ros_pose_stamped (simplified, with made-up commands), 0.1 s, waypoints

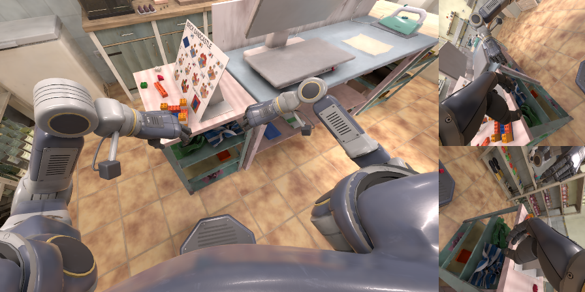R 457 -199 936, 43 7 -90, -17 99 0, 14, tips 15 32 124, 24 61 126, 6 61 125, -10 40 66, -22 39 59. L 361 83 1025, 25 4 -97, -17 99 0, 48, tips 14 -15 124, 23 -78 125, 6 -78 125, -10 -40 66, -21 -39 60. Base. Camera 98 -11 1389, 53 -9 -84, -17 -99 0
right_pose: {position: {x: 0.4566, y: -0.1985, z: 0.9357}, orientation: {x: -0.082, y: 0.971, z: 0.018, w: 0.224}}
right_gripper: {position: 0.0141}
right_thumb: {thumb_x: 0.0150, thumb_y: 0.0324, thumb_z: 0.1244}
right_index: {index_x: 0.0239, index_y: 0.0614, index_z: 0.1257}
right_middle: {middle_x: 0.0060, middle_y: 0.0615, middle_z: 0.1252}
right_ring: {ring_x: -0.0102, ring_y: 0.0402, ring_z: 0.0661}
right_little: {little_x: -0.0216, little_y: 0.0386, little_z: 0.0595}
left_pose: {position: {x: 0.3606, y: 0.0831, z: 1.0252}, orientation: {x: -0.082, y: 0.989, z: 0.011, w: 0.126}}
left_gripper: {position: 0.0485}
left_thumb: {thumb_x: 0.0145, thumb_y: -0.0148, thumb_z: 0.1241}
left_index: {index_x: 0.0235, index_y: -0.0782, index_z: 0.1254}
left_middle: {middle_x: 0.0063, middle_y: -0.0784, middle_z: 0.1249}
left_ring: {ring_x: -0.0101, ring_y: -0.0404, ring_z: 0.0661}
left_little: {little_x: -0.0211, little_y: -0.0389, little_z: 0.0597}
base: {forward: 0.0000, left: 0.0000, turn_left: 0.000}

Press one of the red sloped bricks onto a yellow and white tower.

right_pose: {position: {x: 0.4576, y: -0.1991, z: 0.9351}, orientation: {x: -0.077, y: 0.972, z: 0.021, w: 0.220}}
right_gripper: {position: 0.0143}
right_thumb: {thumb_x: 0.0150, thumb_y: 0.0323, thumb_z: 0.1247}
right_index: {index_x: 0.0240, index_y: 0.0618, index_z: 0.1253}
right_middle: {middle_x: 0.0061, middle_y: 0.0617, middle_z: 0.1253}
right_ring: {ring_x: -0.0102, ring_y: 0.0402, ring_z: 0.0662}
right_little: {little_x: -0.0211, little_y: 0.0393, little_z: 0.0587}
left_pose: {position: {x: 0.3616, y: 0.0825, z: 1.0247}, orientation: {x: -0.081, y: 0.989, z: 0.011, w: 0.125}}
left_gripper: {position: 0.0481}
left_thumb: {thumb_x: 0.0146, thumb_y: -0.0149, thumb_z: 0.1241}
left_index: {index_x: 0.0234, index_y: -0.0783, index_z: 0.1254}
left_middle: {middle_x: 0.0063, middle_y: -0.0785, middle_z: 0.1249}
left_ring: {ring_x: -0.0102, ring_y: -0.0404, ring_z: 0.0661}
left_little: {little_x: -0.0216, little_y: -0.0386, little_z: 0.0598}
base: {forward: -0.0530, left: 0.0022, turn_left: 0.000}
